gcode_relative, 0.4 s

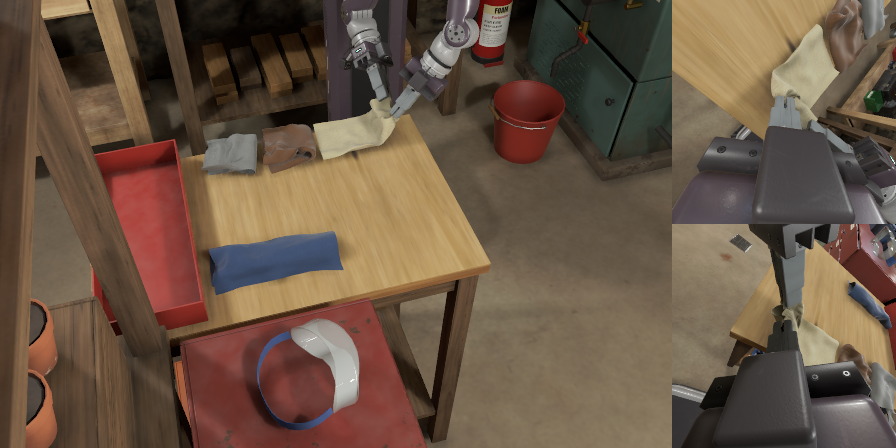R 407 -107 874, 87 6 -49, 38 -72 59, 3. L 474 -94 875, 0 -60 -80, -71 -56 42, 2. Base. Camera 1676 -502 1874, -66 14 -74, 24 97 -3

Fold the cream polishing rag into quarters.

T1 G91 G1 X0.4 Y-5.1 Z2.9 A3.3 B-0.3 C-2.1 S0.0
T2 G91 G1 X-1.0 Y-5.2 Z3.6 A-0.3 B2.1 C2.8 S0.0
